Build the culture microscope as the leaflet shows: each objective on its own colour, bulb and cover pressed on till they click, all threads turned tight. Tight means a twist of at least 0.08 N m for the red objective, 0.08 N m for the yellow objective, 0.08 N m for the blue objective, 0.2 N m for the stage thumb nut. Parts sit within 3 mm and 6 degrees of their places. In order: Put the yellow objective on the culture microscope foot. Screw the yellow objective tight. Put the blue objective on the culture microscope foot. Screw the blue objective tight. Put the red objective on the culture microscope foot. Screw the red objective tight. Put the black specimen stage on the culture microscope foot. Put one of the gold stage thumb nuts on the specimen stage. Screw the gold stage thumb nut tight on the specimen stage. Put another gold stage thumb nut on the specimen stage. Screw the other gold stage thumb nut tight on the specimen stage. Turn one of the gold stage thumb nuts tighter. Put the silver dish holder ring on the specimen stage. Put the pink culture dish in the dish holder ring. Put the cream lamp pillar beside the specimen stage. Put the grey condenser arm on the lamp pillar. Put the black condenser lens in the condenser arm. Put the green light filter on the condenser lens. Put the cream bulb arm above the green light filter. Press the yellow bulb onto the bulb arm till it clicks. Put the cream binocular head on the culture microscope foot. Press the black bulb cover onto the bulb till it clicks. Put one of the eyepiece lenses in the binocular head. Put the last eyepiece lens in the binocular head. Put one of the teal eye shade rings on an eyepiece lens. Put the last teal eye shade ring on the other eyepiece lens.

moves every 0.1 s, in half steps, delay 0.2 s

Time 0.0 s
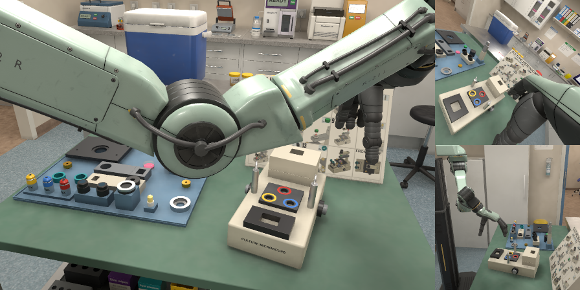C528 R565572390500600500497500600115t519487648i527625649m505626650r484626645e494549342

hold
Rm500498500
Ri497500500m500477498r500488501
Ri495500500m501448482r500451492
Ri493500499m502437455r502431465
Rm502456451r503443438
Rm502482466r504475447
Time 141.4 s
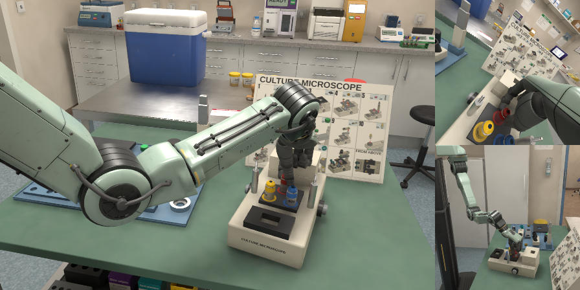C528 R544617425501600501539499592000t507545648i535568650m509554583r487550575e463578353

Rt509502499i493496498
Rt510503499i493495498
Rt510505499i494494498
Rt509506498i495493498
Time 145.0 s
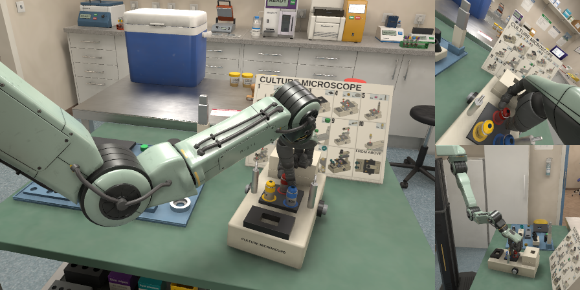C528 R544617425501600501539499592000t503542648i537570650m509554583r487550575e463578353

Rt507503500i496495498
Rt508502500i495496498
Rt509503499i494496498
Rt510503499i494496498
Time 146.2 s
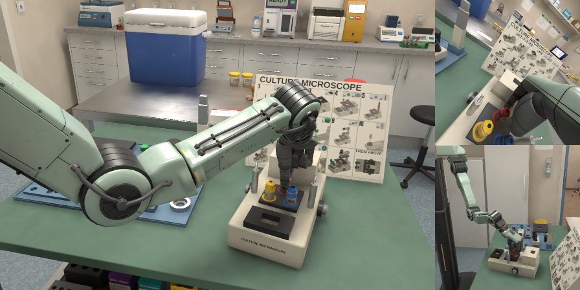C528 R544617425501600501539499592009t519536649i521575651m509554583r487550575e463578353

Rt487503500i512497500
Rt485507500i513493500
Rt490508499i509492499
Rt498508500i502492499
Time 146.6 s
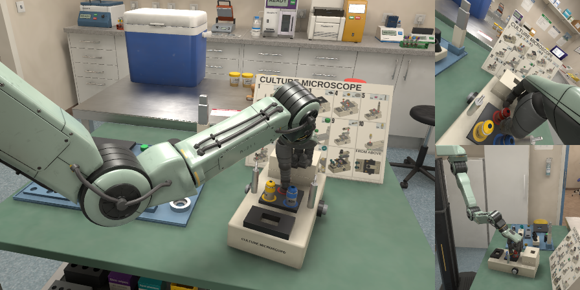C528 R544617425501600501539499592013t512534649i529578651m509554583r487550575e463578353

Rt505509499i497492498
Rt507509499i495492498
Rt507504500i496494499
Ri496495499
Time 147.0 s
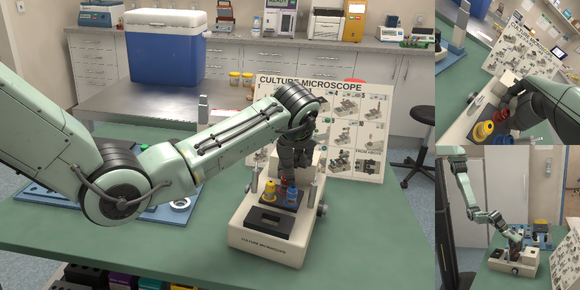C528 R544617425501600501539499592000t505544649i536569650m509554583r487550575e463578353

Rt507502500i495496498
Rt508502499i494496497
Rt510503498i494496497
Rt510504499i494495498
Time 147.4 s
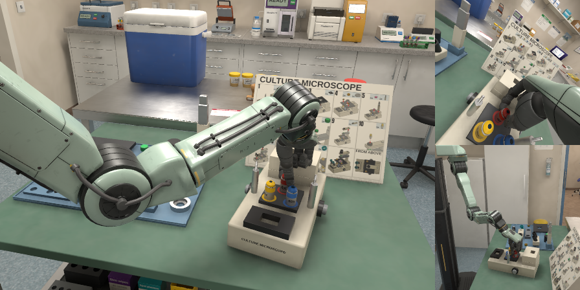C528 R544617425501600501539499592000t507543649i533570651m509554583r487550575e463578353

Rt510505498i494494498
Rt510506498i495494498
Ri496493498
Rt504499500i498501500
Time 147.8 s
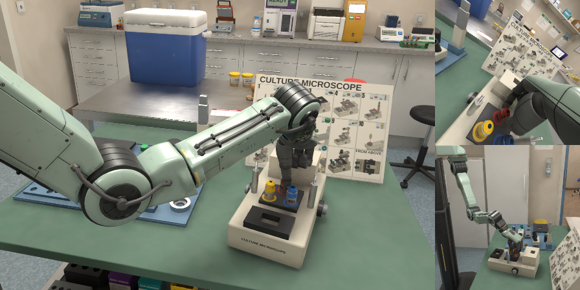C528 R544617425501600501539499592007t514538649i525574650m509554583r487550575e463578353

Rt502496500i499504500
Rt500496500
Rt496497500i505502500
Rt489501500i511499500
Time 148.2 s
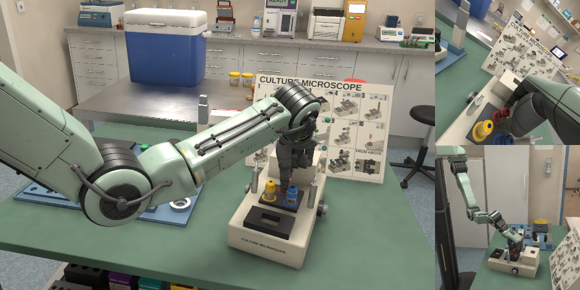C528 R544617425501600501539499592011t519535649i521577650m509554583r487550575e463578353

Rt485506500i514495500
Rt487508500i512493500
Rt495509499i505492499
Rt502509499i498492498
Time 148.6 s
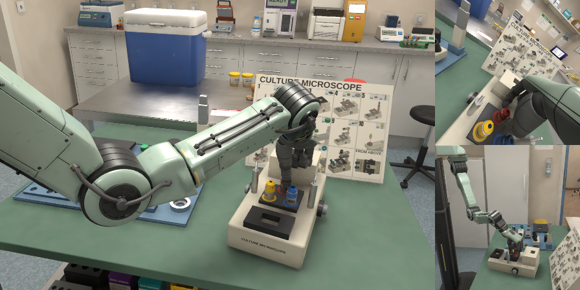C528 R544617425501600501539499592012t509535649i532577650m509554583r487550575e463578353

Rt507509499i495491498
Rt507505500i495494499
Rt507503500
Rt507503500i496495498
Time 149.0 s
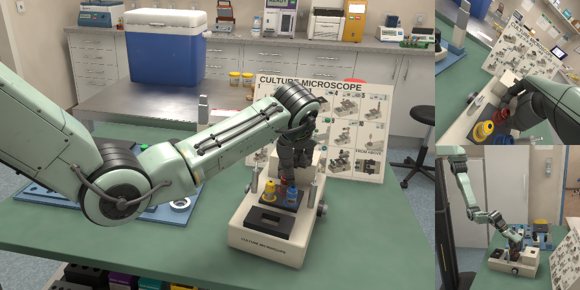C528 R544617425501600501539499592000t505544648i536569650m509554583r487550575e463578353

Rt508503499i495496498
Rt509503499i494496498
Rt510503499i494496498
Rt510505498i494495497
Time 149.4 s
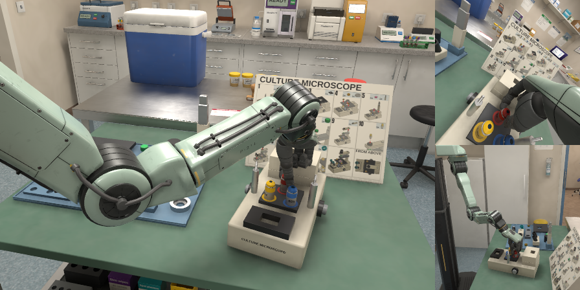C528 R544617425501600501539499592002t508542649i533571650m509554583r487550575e463578353

Rt510506498i494494497
Rt509507498i495493498
Rt505499500i497500500
Rt502497500i499502500
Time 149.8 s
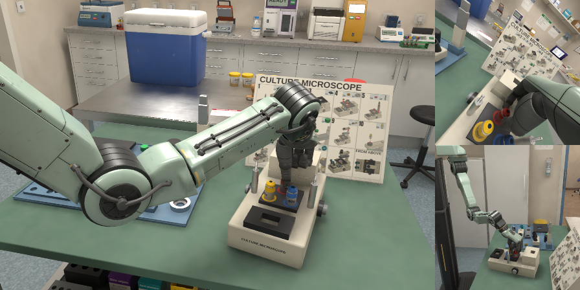C528 R544617425501600501539499592008t516538649i524575650m509554583r487550575e463578353

Rt501495500i500504500
Rt498497500i503503500
Rt492500500i508500500
Rt486505500i513496500
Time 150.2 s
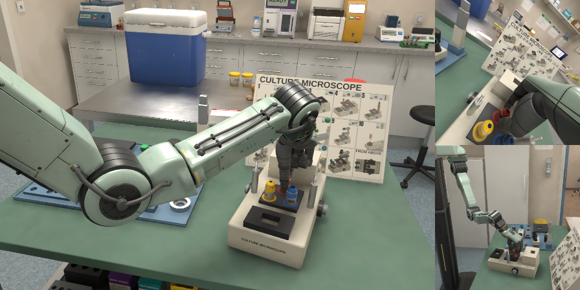C528 R544617425501600501539499592013t520534649i521577650m509554583r487550575e463578353

Rt485508500i513493500
Rt492508499i508492499
Rt500508499i501492499
Rt505508499i496492498
